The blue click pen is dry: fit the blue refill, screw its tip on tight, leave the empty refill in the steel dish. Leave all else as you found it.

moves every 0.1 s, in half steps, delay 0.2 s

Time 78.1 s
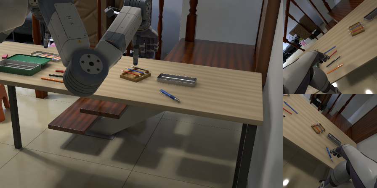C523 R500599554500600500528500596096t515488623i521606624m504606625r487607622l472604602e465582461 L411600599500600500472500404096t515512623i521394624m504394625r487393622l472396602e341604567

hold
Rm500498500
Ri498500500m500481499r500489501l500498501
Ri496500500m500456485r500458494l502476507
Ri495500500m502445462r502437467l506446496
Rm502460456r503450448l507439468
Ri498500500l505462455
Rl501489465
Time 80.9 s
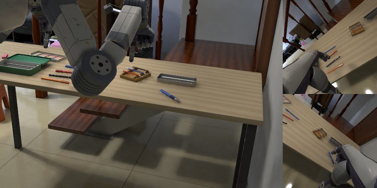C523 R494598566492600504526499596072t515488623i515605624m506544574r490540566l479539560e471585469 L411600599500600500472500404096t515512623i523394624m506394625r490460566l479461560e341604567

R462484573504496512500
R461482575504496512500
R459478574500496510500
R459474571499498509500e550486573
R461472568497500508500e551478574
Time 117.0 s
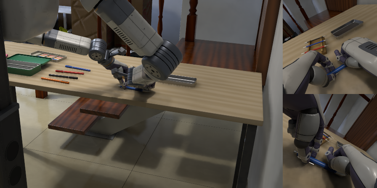C523 R503658616501590543537460584000t542582586i520542563m506541562r490538558l479538554e517586506 L484652617528595488456502410006t517465624i524443625m506444623r490457556l478458551e381584590

R489520466m500498505
R494508477m500496504
R501498496m500495501
R513492531m499496497
R523494552m500501497
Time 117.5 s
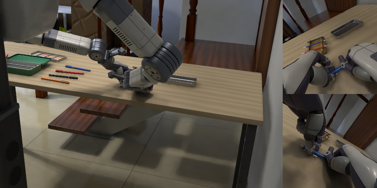C523 R500659609502590543537460584000t542582586i520542563m506540567r490538558l479538554e517585501 L484652617528595488456502410006t517464624i524443625m506444623r490457556l478458551e381584590

R518512541m500503498
R508528517
R498524492
R494520474m500501502e501500481
R490520464m500499504
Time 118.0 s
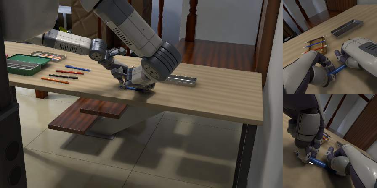C523 R503658616502590543537459583000t542582586i520542563m505541562r490538558l479538554e516587505 L484652617528595488456502410006t517465624i524443625m506444623r490457556l478458551e381584590

R489520466m500498504
R494508477m500496504
R498496492498500503500m501496502
R508478510494498505500m501497499
R514464519489498505500m500501497
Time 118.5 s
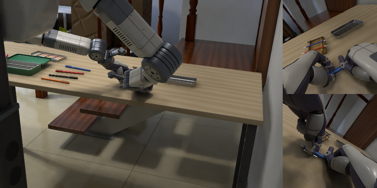C523 R500658609502590543537460584000t542582586i520542563m505540566r490538558l479538554e517585501 L484652617528595488456502410006t517464624i524443625m506444623r490457556l478458551e381584590

R515466517487498505500m499502497
R511472515487498505500m499503499
R509486511
Rm500501500
hold
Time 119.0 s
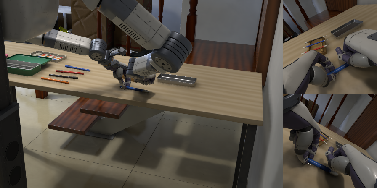C523 R502650611498594535537468587000t542582586i520542563m505539564r490538558l479538554e524578505 L484652617528595488456502410006t517465624i524443625m506444623r490457556l478458551e381584590

hold
hold
R508504503497498505500t499490507i502497515m501503510r500502506l500501505
R513502502493496510500t486461520i499517542
R519500501489494517500t477451519i498522542
R521500497485492519500i496523526r500501503
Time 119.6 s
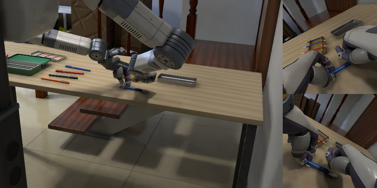C523 R503649611494594532537472589000t540569595i522540581m506542572r490539563l479539558e526575505 L484652617528595488456502410006t517465624i524443625m506444623r490457556l478458551e381584590

R523498499485492519500t489479504i497512507
R523500499488494518500t495491500
R517502500490496515500t496497500i499502501
R512506501492496512500t498499499
R508522503
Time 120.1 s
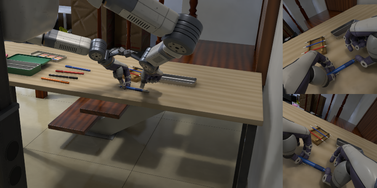C523 R506648609478595521535487593009t518529607i518564607m506543574r490540566l478539559e532565509 L484652617528595488456501410006t517465624i524443625m506444623r490457556l478458551e381584590

R501540506
R498546506
R501540506
R502526504
hold
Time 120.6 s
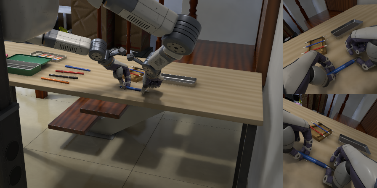C523 R506654609475595519534490593009t518529606i517565608m506543574r490540566l478539559e531567511 L484652617528595488456501410006t517465624i524443625m506444623r490457556l478458551e381584590

hold
hold
Rt499499501
hold
R504508505
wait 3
R505508503t500505500i501495500
hold
Ri501495500
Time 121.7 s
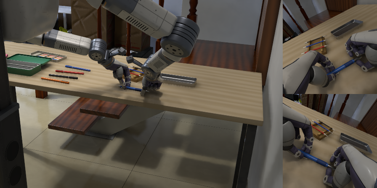C523 R506656609475595519534490593009t517530606i518565608m506543574r490540566l478539559e530569511 L484652617528595488456502410006t517465624i524443625m506444623r490457556l478458551e381584590

Rt500497500i500495500
Ri500495500
Ri501495500
Ri501495500
Rt500503499i501496497
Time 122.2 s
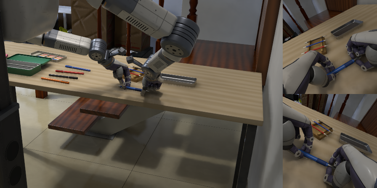C523 R506656609476595519534490593004t518532606i518557608m506543574r490540566l478539559e530569511 L484652617528595488456502410006t517465624i524443625m506444623r490457556l478458551e381584590

Rt501513495i502488492m500500498r500501498l501501498
Rt502522489i504482485m500500497r500500497
Rt502517491i503484489m500500497l501500497
Rt502517490i503483487m500500497r500500497l500500498
Rt502512492i503486490m500500497r500500497l500500498
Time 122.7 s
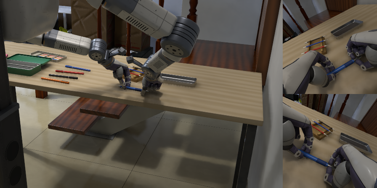C523 R506656609475595519534490593001t518533606i519554608m506543572r490541564l479540558e530569511 L484652617528595488456501410006t517465624i524443625m506444623r490457556l478458551e381584590

Rt501511493i502487491m500500497r500500497l500500498
Rm500500497r500500497l501501498
R514506500t500507496i502490494m500500497l500501498
R533504494m500500497r500501497l500501498
R551504486m500500497l500500498
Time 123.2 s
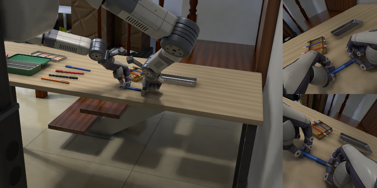C523 R506656609476595519534490593000t518534606i520555608m506544567r491540559l479540554e530569511 L484652617528595488456501410006t517465624i524443625m506444623r490457556l478458551e381584590

R558506482t501510494i502488492m500501498r499501498l500501498
R557504491499500502500t500507495i501490493m500501498r499501499
R558500508m500501499
R555500526r500502499
R546504539i495492495
